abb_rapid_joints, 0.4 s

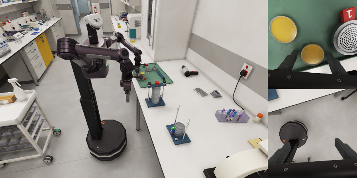R joints 15 134 -8 131 -66 37 130, 323 -378 314, 0 0 -100, 0 -100 0, 110. L joints 92 68 -122 98 -59 -4 109, 421 383 23, 0 0 -100, -17 -99 0, 73. Torso joints 859. Base. Camera 358 -1113 901, 1 81 -59, 100 -2 -1
T_ROB_R: MoveAbsJ [15.1,133.6,-8.4,131.0,-66.3,37.1,129.7], vmax, fine, tool0;
T_ROB_R: g_MoveTo 110.0;
T_ROB_L: MoveAbsJ [91.6,68.0,-122.1,98.1,-59.2,-3.8,109.2], vmax, fine, tool0;
T_ROB_L: g_MoveTo 73.4;
Set_torso [859.3];
Set_base [0.0,0.0,0.0];

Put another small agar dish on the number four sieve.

T_ROB_L: g_MoveTo 53.3;
Set_base [0.2,-0.2,0.0];
